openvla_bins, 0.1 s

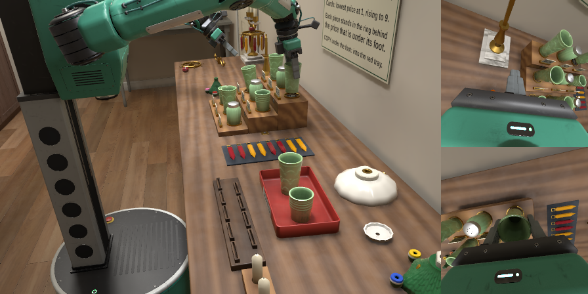R 251 -257 1272, 23 85 47, 13 45 -88, 57. L 60 -404 1592, 74 66 16, 3 20 -98, 0. Base. Camera 1313, -6 -89 -46

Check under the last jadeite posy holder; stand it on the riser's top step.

128 130 129 128 128 128 106 128 128 128 128 128 128 2 128 128 128
